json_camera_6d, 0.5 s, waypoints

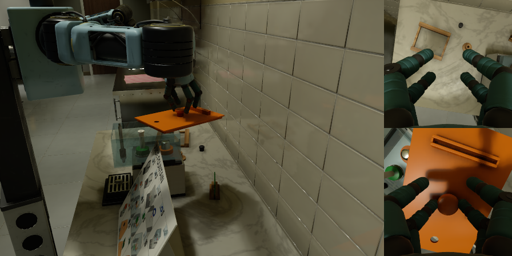R -28 -73 935, 12 84 53, 85 19 -48, 47, tips 19 -32 131, 19 31 131, -19 21 133, -19 -22 134. L -187 -301 1308, 45 75 48, 34 35 -87, 37, tips 18 26 131, 19 -26 131, -19 -26 131, -19 26 131. Base. Camera 1423, -1 -93 -38
{"right": {"position": [-0.028, -0.073, 0.935], "rotation": [0.506, -0.511, 0.695, 0.854, 0.188, -0.484], "gripper": 0.047, "thumb": [0.019, -0.032, 0.131], "index": [0.019, 0.031, 0.131], "middle": [-0.019, 0.021, 0.133], "ring": [-0.019, -0.022, 0.134]}, "left": {"position": [-0.187, -0.301, 1.308], "rotation": [0.824, -0.558, 0.096, 0.339, 0.352, -0.872], "gripper": 0.037, "thumb": [0.018, 0.026, 0.131], "index": [0.019, -0.026, 0.131], "middle": [-0.019, -0.026, 0.131], "ring": [-0.019, 0.026, 0.131]}, "base": [0.000, 0.000, 0.000]}

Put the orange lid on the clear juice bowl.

{"right": {"position": [-0.029, -0.075, 0.936], "rotation": [0.506, -0.510, 0.696, 0.854, 0.186, -0.485], "gripper": 0.048, "thumb": [0.019, -0.032, 0.132], "index": [0.019, 0.032, 0.131], "middle": [-0.019, 0.007, 0.129], "ring": [-0.019, -0.008, 0.130]}, "left": {"position": [-0.189, -0.301, 1.310], "rotation": [0.824, -0.559, 0.096, 0.339, 0.350, -0.873], "gripper": 0.037, "thumb": [0.018, 0.027, 0.131], "index": [0.019, -0.026, 0.131], "middle": [-0.019, -0.026, 0.131], "ring": [-0.019, 0.027, 0.131]}, "base": [0.007, 0.083, -0.189]}
